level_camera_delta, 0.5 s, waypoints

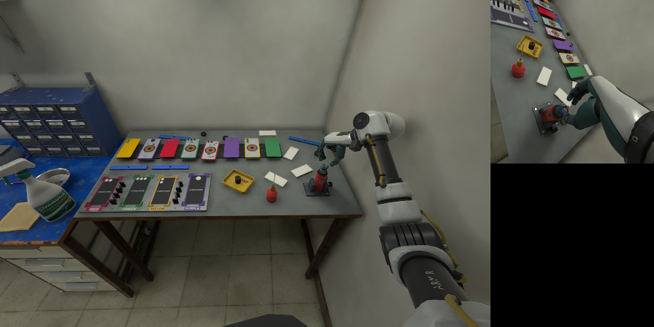R 297 512 562, -3 100 3, -65 -4 76, 24, tips 15 26 125, 23 66 125, 7 64 125, -10 40 66, -21 39 60. Base. Head -13 42. Camera 682, 0 69 73, 100 0 0

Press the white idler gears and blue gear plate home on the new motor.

R499505500501500501483t500509500i500491500m500492500r500500500l500500499 B500500500
